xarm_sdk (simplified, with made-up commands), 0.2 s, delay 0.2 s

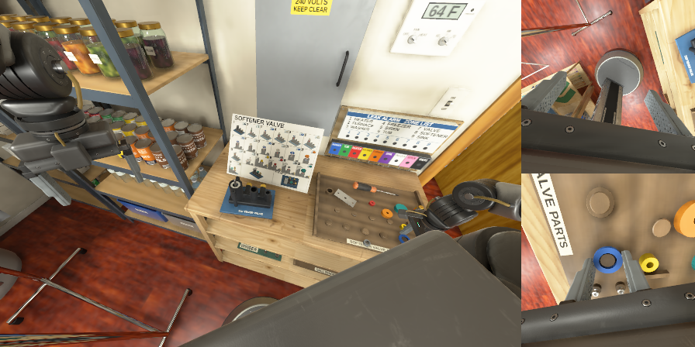R 176 -634 870, 0 0 -100, 88 -48 0, 38. L 435 196 1245, -10 11 -99, 25 -96 -13, 110. Head -20 48. Camera 124 -27 1523, 63 -23 -74, -34 -94 0
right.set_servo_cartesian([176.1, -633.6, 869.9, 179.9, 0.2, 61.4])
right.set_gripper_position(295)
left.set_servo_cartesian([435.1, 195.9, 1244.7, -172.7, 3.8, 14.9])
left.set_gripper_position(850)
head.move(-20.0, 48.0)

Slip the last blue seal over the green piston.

right.set_servo_cartesian([183.7, -626.6, 905.4, 179.8, 0.2, 61.4])
right.set_gripper_position(253)
left.set_servo_cartesian([435.2, 196.0, 1244.7, -172.8, 3.8, 14.9])
